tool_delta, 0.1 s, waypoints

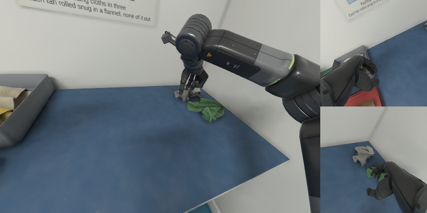R 137 211 419, -6 100 6, 71 0 71, 38, tips 15 21 124, 24 73 126, 6 73 125, -10 40 66, -21 39 60. L -298 123 130, 24 97 9, 35 0 -94, 20, tips 15 -29 124, 24 -64 126, 7 -64 126, -10 -40 66, -22 -39 59. Base. Head -22 16. Camera 1124, 9 59 80, 99 -14 0

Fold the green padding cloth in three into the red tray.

R497520512499499520499t500500500i500500500m500499500r500500500l501500499 L500500499500499500501t500500500i500500500m500500500r500499499l501499499 B500499500 E502502
